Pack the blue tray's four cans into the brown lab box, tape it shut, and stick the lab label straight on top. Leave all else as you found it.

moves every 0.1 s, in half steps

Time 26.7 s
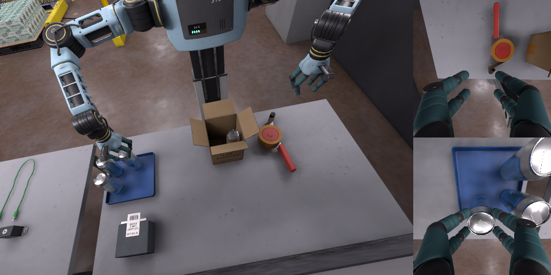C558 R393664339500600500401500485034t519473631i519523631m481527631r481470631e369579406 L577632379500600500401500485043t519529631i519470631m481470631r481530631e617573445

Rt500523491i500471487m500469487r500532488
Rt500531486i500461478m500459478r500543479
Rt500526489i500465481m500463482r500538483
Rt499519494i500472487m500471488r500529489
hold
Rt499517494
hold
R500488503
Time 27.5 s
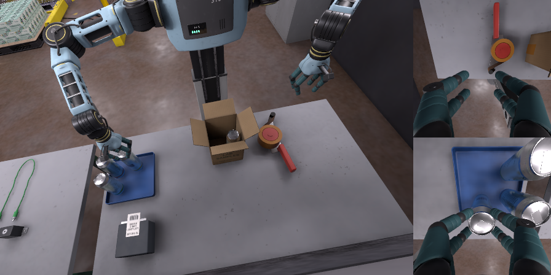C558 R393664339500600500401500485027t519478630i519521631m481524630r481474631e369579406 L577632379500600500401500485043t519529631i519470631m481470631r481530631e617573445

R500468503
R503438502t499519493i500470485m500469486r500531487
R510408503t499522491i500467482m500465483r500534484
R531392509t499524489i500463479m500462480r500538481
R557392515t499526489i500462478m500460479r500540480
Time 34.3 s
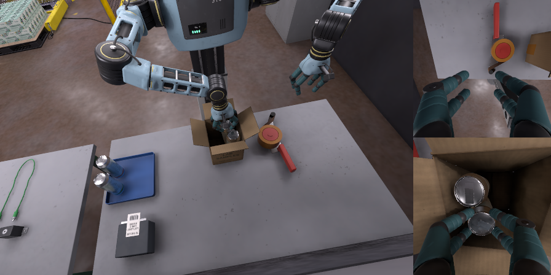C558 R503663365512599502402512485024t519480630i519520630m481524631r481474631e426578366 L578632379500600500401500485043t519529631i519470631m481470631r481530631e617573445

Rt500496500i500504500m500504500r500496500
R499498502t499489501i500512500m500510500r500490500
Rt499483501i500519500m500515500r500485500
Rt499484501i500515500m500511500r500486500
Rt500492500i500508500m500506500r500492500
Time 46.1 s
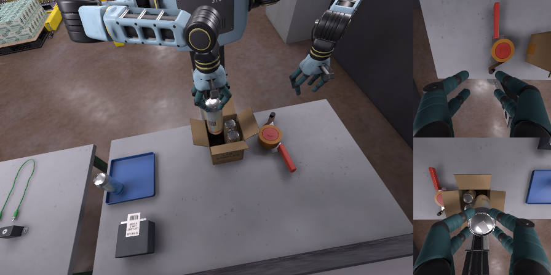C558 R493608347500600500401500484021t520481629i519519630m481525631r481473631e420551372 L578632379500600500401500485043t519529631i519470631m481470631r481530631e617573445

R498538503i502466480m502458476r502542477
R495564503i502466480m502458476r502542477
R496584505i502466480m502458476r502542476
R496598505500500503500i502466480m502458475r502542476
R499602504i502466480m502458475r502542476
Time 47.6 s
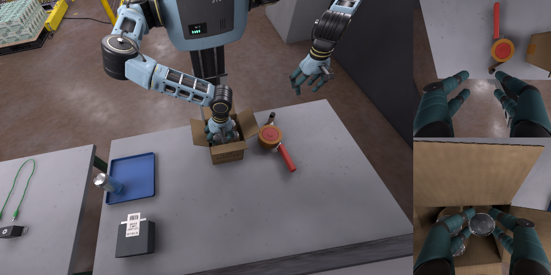C558 R495661348491600499402491485021t520481629i519519630m481525631r481473631e432573365 L578632379500600500401500485043t519529631i519470631m481470631r481530631e617573445

R496514502i503466481m503458476r503541477
Ri503466481m503458476r503541477
Rt498520492i503466481m503458476r503542477
Ri503466481m503459476r503542477
Ri503466481m503459476r503542477
Ri503466481m503458476r503542477
R498498503t499511497i502481493m502476491r502523492
Rt500501500i500501500m500501500r500501500
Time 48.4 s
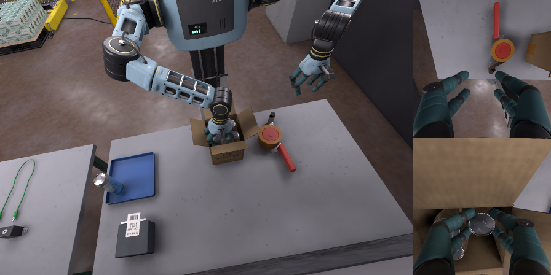C558 R495663348491600499402491485022t520481630i519519630m481525631r481473631e433575365 L578632379500600500401500485043t519529631i519470631m481470631r481530631e617573445

Rt500498500i500502500m500502500r500498500
Rt500496500i500504500m500504500r500496500
Rt499487500i500512500m500509500r500490500
Rt499480501i500519500m500515500r500484500
Rt499486501i500516500m500513500r500483499
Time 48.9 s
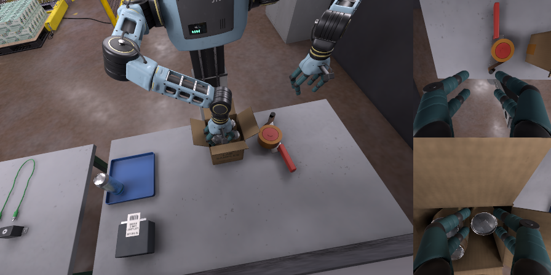C558 R495663348492600499402491485044t519469630i519530631m481532631r481466631e433575365 L578632380500600500401500485043t519529631i519470631m481470631r481530631e617573445

Ri500509500m500511500r500485499
Rm500511500r500485499
Ri500506500m500512500r500483499
R497492500m500514500r500482499
R502476501i500507500m500515499r500481498
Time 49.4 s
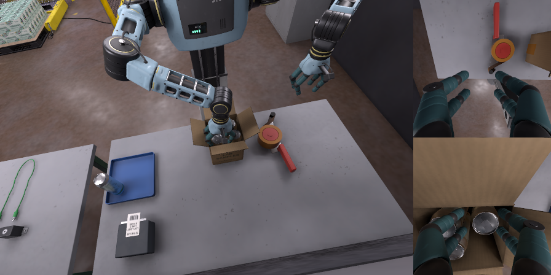C558 R495663348491600499402491484056t519462631i519534631m481534631r481464631e433575365 L578632380500600500401500485043t519529631i519470631m481470631r481530631e617573445

R504458501i500508500m500516499r500480498
R503444502i500507501m500516499r500480498
R500428503i500503500m500513499
R496406502i500498500m500498500r500504501
R475402496m500491501r500515502
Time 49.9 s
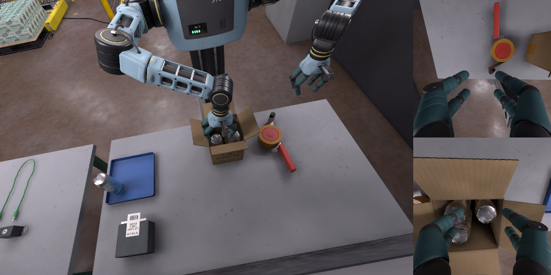C558 R496650348492600498402491485063t519462631i519541631m481549630r481445629e430568366 L578632379500600500401500485043t519529631i519470631m481470631r481530631e617573445

R441416484501500498500i500497500m500489501r500516502e442454512
R409442473r500511501
R386470466r500506500
R375488465501502498500m500498500
R373498463
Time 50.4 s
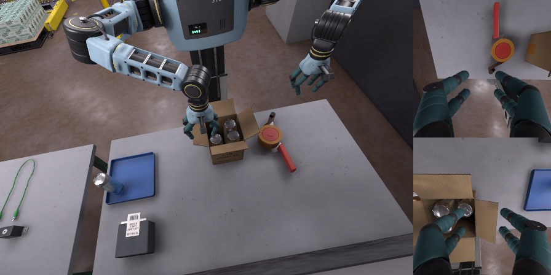C558 R478638342493600499401493485060t519462631i519538631m481539631r481461631e413562370 L578632379500600500401500485043t519529631i519470631m481470631r481530631e617573445

R373500463501500498500
R373500463
R373498463
R373500463500500500500e432506541
R373500463
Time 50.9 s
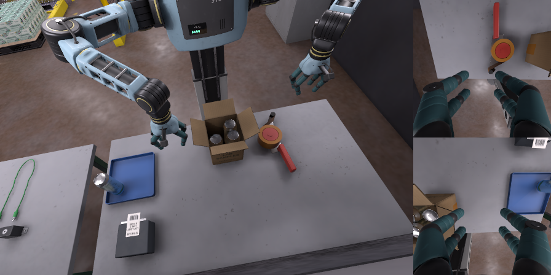C558 R451638333495600499401495485060t519462631i519538631m481539631r481462631e394564378 L578632379500600500401500485043t519529631i519470631m481470631r481530631e617573445

R373500463501500498500
R373500463
R373500463
R373500463498502499500
R375498462
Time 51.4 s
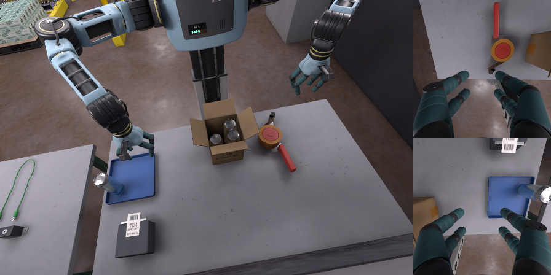C558 R424638325496600500401497485060t519462631i519538631m481539631r481462631e383567387 L577632379500600500401500485043t519529631i519470631m481470631r481530631e617573445

R375498462498500499500
R376498463e488508511
R375500465500500500500e495504506
R376498463e502506497
R376500463500500500500e511508486
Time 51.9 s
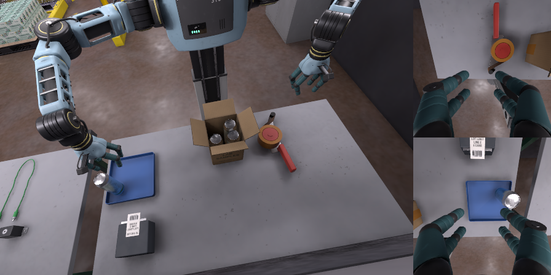C558 R397638316498600500401498485060t519462631i519538631m481539631r481462631e380569390 L577632379500600500401500485043t519529631i519470631m481470631r481530631e617573445

R376506463
R395526468498500499500
R426558477
R457576486
R481574495
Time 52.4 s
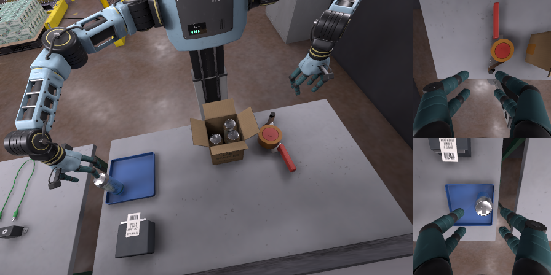C558 R376646310500600501401500485060t519462631i519538631m481539631r481462631e384575384 L577632379500600500401500485043t519529631i519470631m481470631r481530631e617573445

R496552499
R502528501
hold
hold
hold
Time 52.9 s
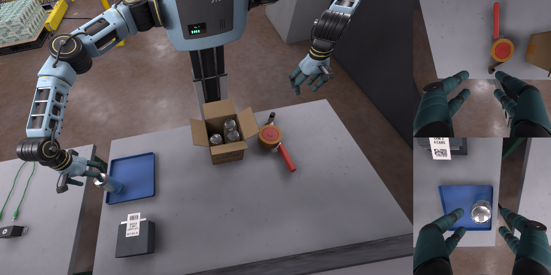C558 R376653309499600500401499485060t519462631i519538631m481539631r481462631e386578383 L577632379500600500401500485043t519529631i519470631m481470631r481530631e617573445

hold
hold
R503498502
R506498502
hold
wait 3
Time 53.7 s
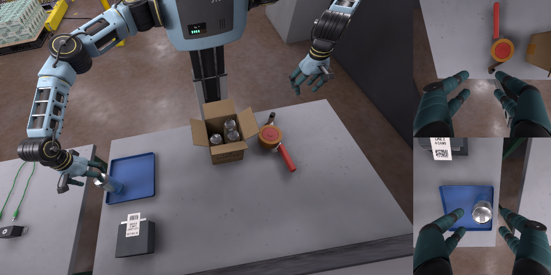C558 R376653309499600500401499485060t519462631i519538631m481539631r481462631e386578383 L577632379500600500401500485043t519529631i519470631m481470631r481530631e617573445

R498512509501500498500t500505500i500495500m500495500r500505500
R496528512
R494542513t500505500i500495500m500495500r500505500
R497548510t500505500i500495500m500495500r500505500
R499544507t500505500i500495500m500495500r500505500
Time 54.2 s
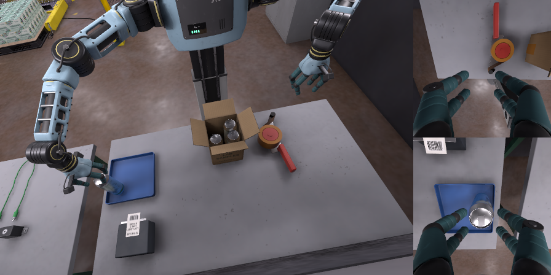C558 R375660311500600501401500485048t519468631i519533631m481533631r481467631e386581383 L577632379500600500401500485043t519529631i519470631m481470631r481530631e617573445

R501538506t500505500i500495500m500495500r500505500
R499524504t500505500i500495500m500495500r500505500
Rt500505500i500495500m500495500r500505500
R500502503t500505500i500495500m500495500r500501500
Rt499500500i500495500m500495500
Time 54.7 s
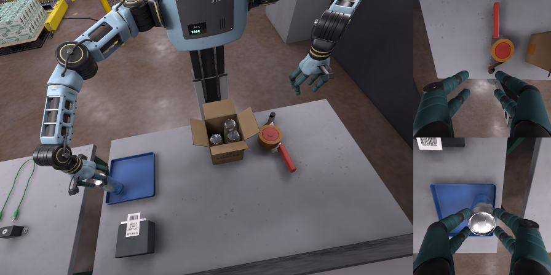C558 R375665311500600501401500485035t519475631i519526631m481527631r481472631e387583382 L577632380500600500401500485043t519529631i519470631m481470631r481530631e617573445

Rt500499500i500495500m500499500r500499500
Ri500495500
Rt500501500i500499500m500499500r500501500
Rt500512497i500485495m500482495r500518495
Rt500522492i500471487m500468487r500533488
Rt500522492i500470486m500468486r500532487
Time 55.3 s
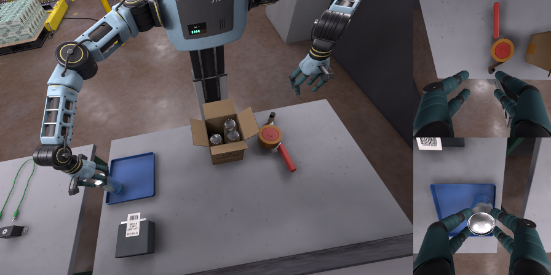C558 R375665311500600501401500485029t519477630i519521631m481524631r481474631e387583382 L577632379500600500401500485043t519529631i519470631m481470631r481530631e617573445

Ri500471486m500469486r500531487
Ri500470486m500468485r500532487
Rt499519493m500467485r500532486
Rt499520492i500469485m500467484r500533485
R500486503t499521492i500468484m500466483r500534485
R500464503m500465483r500535484
R506432505498500499500t499522491i500466482m500463481r500537482
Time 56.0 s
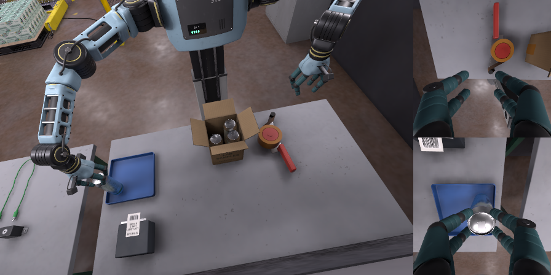C558 R375663311500600501401500485027t519477630i519521630m481524631r481474631e387582383 L577632379500600500401500485043t519529631i519470631m481470631r481530631e617573445

R515402510t499525489i500462478m500460477r500540479
R538386520m500459477r500541479e468446531
R564390533e467444538
R586402543
R600414548
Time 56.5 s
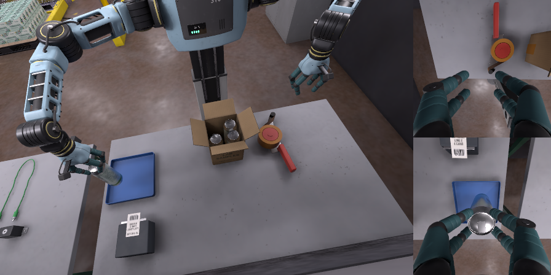C558 R386640316500600499401500485026t519478630i519520630m481524631r481474631e379571391 L577632379500600500401500485043t519529631i519470631m481470631r481530631e617573445

R607420549
R608422550
R608422550
R609422553
R609422553
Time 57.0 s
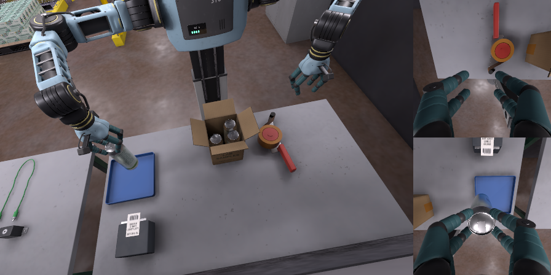C558 R407626325500600499401500485026t519478630i519520630m481524631r481474631e376567396 L577632379500600500401500485043t519529631i519470631m481470631r481530631e617573445

R609424553501498498500
R611428553e520464485
R613434554
R617444555
R620456557
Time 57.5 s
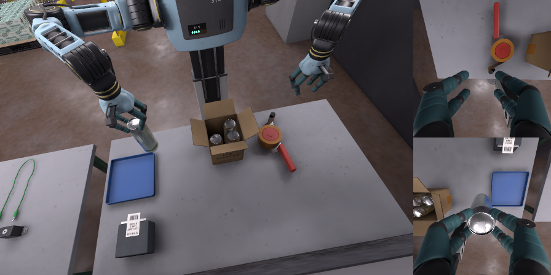C558 R431611336500600499401500484026t519478630i519520630m481524631r481474631e379560393 L577632379500600500401500485043t519529631i519470631m481470631r481530631e617573445

R624468560
R625478561
R626488560e559464458
R628494561e568462457
R628496561e576464456
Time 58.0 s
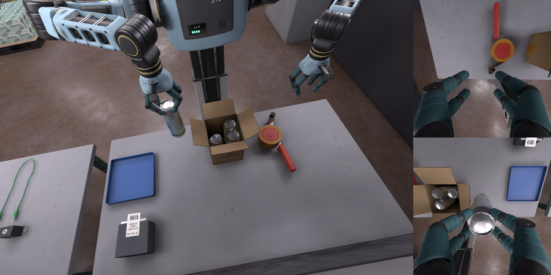C558 R460607349499600499401499484026t519478630i519520630m481524631r481474631e390553385 L577632379500600500401500485043t519529631i519470631m481470631r481530631e617573445

R627496562e583468456
R625498561e591470460
R622498559e594474465
R607498552e588480473
R584496542e572486480
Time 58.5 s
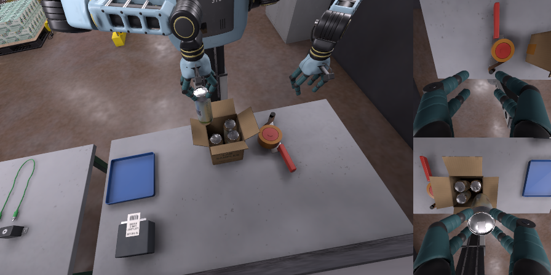C558 R486607361499600499401499484026t519478630i519520630m481524631r481474631e409546377 L578632379500600500401500485043t519529631i519470631m481470631r481530631e617573445

R556496529
R528498517
R508498509t499524490i501463478m501459476r501541478
hold
hold
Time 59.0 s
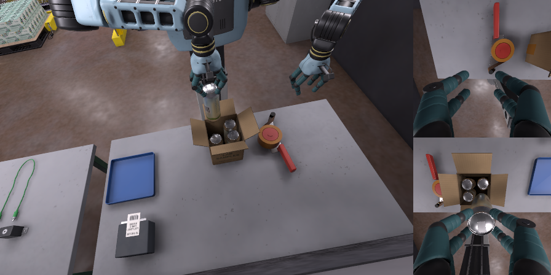C558 R491607363500600500401500484026t519478630i519520630m481523631r481474631e415545375 L578632379500600500401500485043t519529631i519470631m481470631r481530631e617573445

hold
hold
hold
Ri501463478m501459476r501541478
R495498503i501463478m501459476r501541478
Ri501463478m501459476r501541478
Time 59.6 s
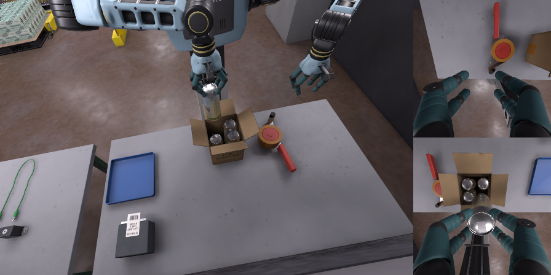C558 R491607363500600500401500484026t519478630i519520630m481523631r481474631e415545375 L578632379500600500401500485043t519529631i519470631m481470631r481530631e617573445

Ri501463478m501459476r501541478
R496496502i501463478m501459476r501541478
Ri501463478m501459476r501541478
Ri501463478m501459476r501541478
R498500503t499523491i501463478m501459476r501541478
R498516503i501463478m501459476r501541478
R496538502i501463478m501459476r501541478
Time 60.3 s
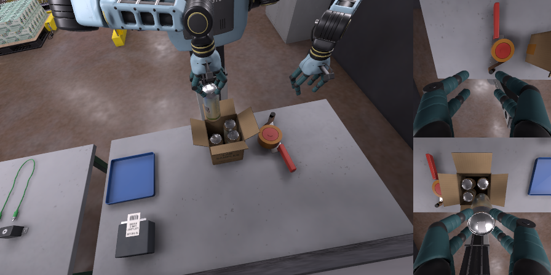C558 R491608363500600500401500484026t519478630i519520630m481523631r481474631e415546375 L578632379500600500401500485043t519529631i519470631m481470631r481530631e617573445

R496564502500502500500i501463478m501459476r501541478
R496584502i501463478m501459476r502541478
R498596503i502463478m501459476r502541478
R500602503500500503500i502463478m502459476r502541478e523534480
R502606504499500504500i502463478m502459476r502541478
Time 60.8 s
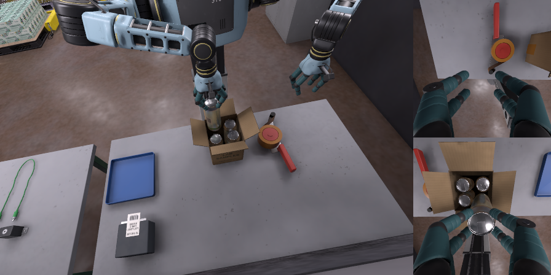C558 R491626363499600500401499485026t519478630i519520630m481523631r481474631e417552372 L578632379500600500401500485043t519529631i519470631m481470631r481530631e617573445

R505608504498500506500i502463478m502459476r502541478
R503610505497500508500i502463478m502459476r502541478
R503608505498500509500i502463478m502459476r502541478
R503598505497500508500i502463478m502459476r502541478
R503584505498500506500i502463478m502459476r502541478
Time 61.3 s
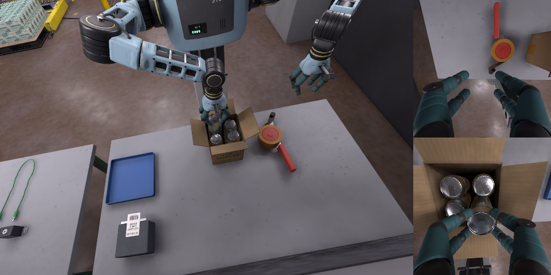C558 R492648363494600500401494485026t519478630i519520630m481523631r481474631e427562367 L578632379500600500401500485043t519529631i519470631m481470631r481530631e617573445

R502564504i502463478m502459476r502541478
R499548502i502463478m502459476r502541478
R498534503i502463478m502459476r502541478
R496524502i502463478m502459476r502541478
R498514503i502463478m502459476r502541478
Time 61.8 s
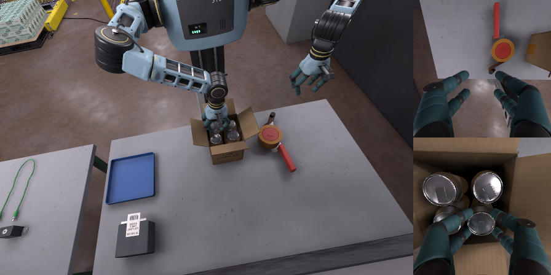C558 R493662364492600499401491485026t519478630i519520630m481523631r481474631e431568366 L578632379500600500401500485043t519529631i519470631m481470631r481530631e617573445

Ri502463478m502459476r502541477
Ri502463478m502459476r502541477
Ri502463478m502459476r502541478
Ri502463478m502459476r502541478
Ri502463478m502459476r502541478
R496500502t499512497i501479492m501477491r501523492
Rt500501500i500501500m500501500r500500499
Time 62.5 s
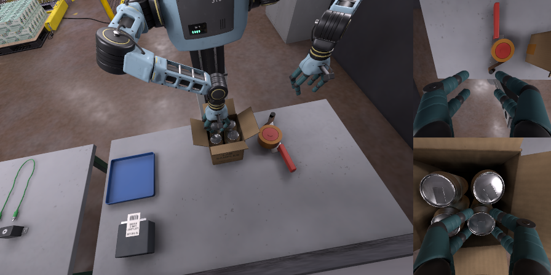C558 R493663364492600499401492485026t519478630i519520630m481523631r481474631e431569366 L578632379500600500401500485043t519529631i519470631m481470631r481530631e617573445

Rt500498500i500502500m500502500r500498500
Rt500496500i500504500m500504500r500496500
R499496502t500489500i500512500m500510500r500490500
Rt500475500i500526499m500523499r500477499
Rt499481501i500523500m500519500r500483500
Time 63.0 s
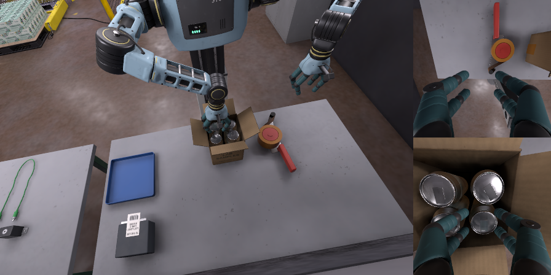C558 R493663364492600499401492485050t519466631i519532631m481532631r481465631e431569366 L578632380500600500401500485043t519529631i519470631m481470631r481530631e617573445

Ri500516500m500518499r500487500
Ri500516500m500518499r500488500
Rt499492500i500517500m500519499r500485500
R493502502500500500500t499491500i500519499m500521498r500483500
Rt499489499i500521498m500522497r500481499e507496501
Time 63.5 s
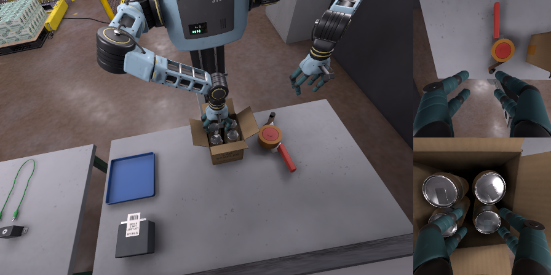C558 R493662364492600499401491485060t519460631i519536631m481537631r481464631e431569366 L578632380500600500401500485043t519529631i519470631m481470631r481530631e617573445

Rt499488499i500523497m500524497r500479498
Rt499487499i500524497m500525497r500477498
Rt499486499i500526497m500527497r500475498
Rt498485499i500527496m500528496r500473497
Rt498484498i500529495m500529495r500470496
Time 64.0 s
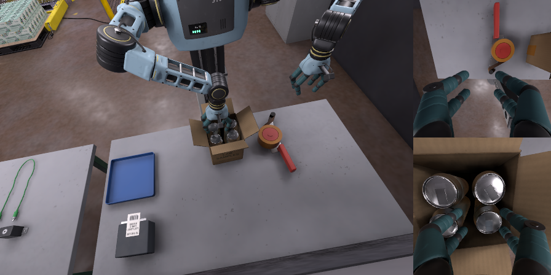C558 R493662363491600498401491486063t519459632i519538632m481540632r481465631e432568366 L578632380500600500401500485043t519529631i519470631m481470631r481530631e617573445

Rt498483498i500530495m500529494r500467496
Ri500531494m500530493r500465494
Rt498483497i500533493r500463493
Rt498482497i500535492m500532492r500460492
Ri500536492r500458491
Rt498481497i500538491m500534491r500456490
Rt498480496i500539490r500454489
Ri500541489m500536490r500452487
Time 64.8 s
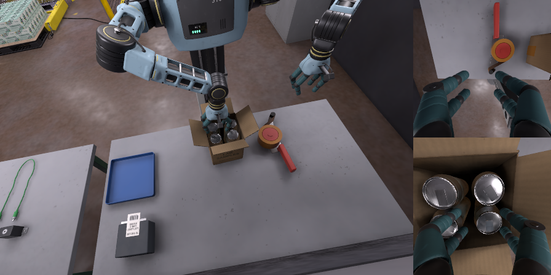C558 R493662363492600498401491486065t519457631i519538632m481540632r481466631e432568366 L578632379500600500401500485043t519529631i519470631m481470631r481530631e617573445

Rt497479496i500542489m500537490r500450487
Rt497479496i500543487m500538489r500449485
Rt497478496i500545487r500447484
Ri500546486m500540488r500446483
Rt497477495i500548484m500541487
Ri500549483
Rt496476495i500550483m500543486
R495502503m500543485
Rt496475495m500544485
Rm500545484
Rt496474494m500546484
Rt496473494
hold
Rt495472493m500547483
hold
Rt495471493
Rt495470493
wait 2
Rt495469492
hold
Rt494468492
hold
Rt494467491
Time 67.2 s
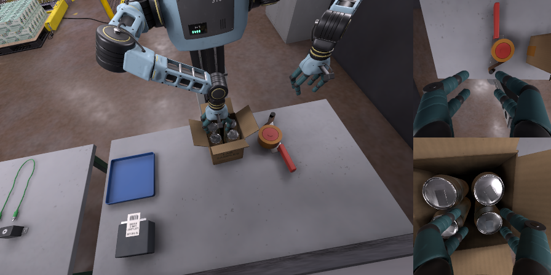C558 R493662363492600498401492487065t519457631i519538631m481541631r481466631e432568366 L578632379500600500401500485043t519529631i519470631m481470631r481530631e617573445

hold
R496494505
R499478504
R502456504501498498500 L488498498499500502500
R503436505501498496500t495469490 L472500493498500509500
R495424503502500491500t499498499m500538485 L447502483498500516500
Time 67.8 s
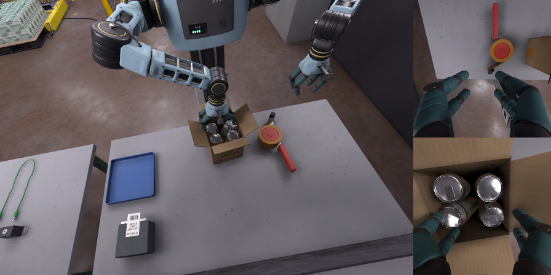C558 R494656364493600498401493486112t514426624i519571624m481572624r481434626e430564367 L576632379498600500401498485043t519529631i519470631m481470631r481530631e617573444

R488406498504500482500t504522507i500493503m500490504r500502501 L423504472496500525500
R474400494507500472500t504526507i500476507m500475507r500525507 L405506463495500532500e489482450
R454412494507500462500t504521505i500472508m500471508r500529508 L394504459493500535500
R434436493506500457500i500477505m500478505r500523505 L389504460493500538500
R422458492508500455500t501504501 L386504460493500538500
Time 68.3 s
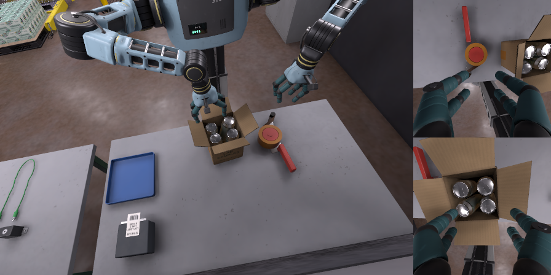C558 R488638363514599502402515486084t518452631i519552630m481551630r481448630e407559372 L557633371477597497404477486043t519530631i519470631m481470631r481530631e614570434

R416474490508500455500i500494501r500506501 L389506460493500538500
R416482490508500455500 L394506459491500537500
R423486490507500459500 L409506463492500532500
R437488493505500468500 L429504474494500526500
R457492496505500478500 L454502484496500518500
